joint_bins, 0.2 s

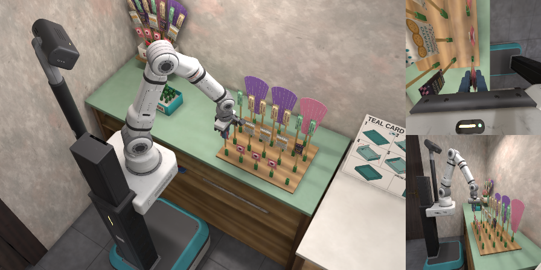R joints 39 18 131 0 31 52, 361 -242 175, 1 0 -100, -100 1 -1, 13. Torso joints 556. Base. Camera -595 -819 1566, 50 37 -78, 54 -84 -5

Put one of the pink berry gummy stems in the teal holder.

109 117 136 121 129 152 18 128 128 128 128
